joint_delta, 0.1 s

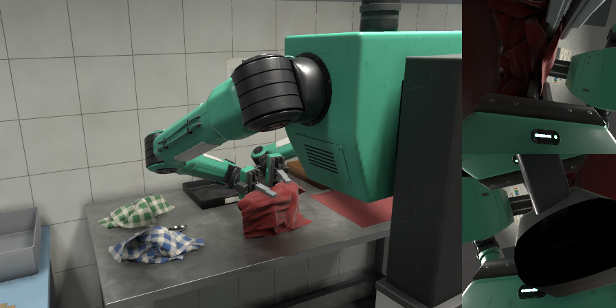R joints 64 19 -95 61 141 -115 -32, 460 -90 129, -97 19 -14, 14 0 -99, 6. L joints 64 14 -100 66 146 -100 -30, 421 -4 112, -95 -27 -17, -18 1 98, 5. Torso joints 781. Base. Camera -508 642 567, 85 -46 -27, -48 -87 -3

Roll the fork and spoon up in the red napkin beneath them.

R500500499499498503503499 L499501502499503497498499
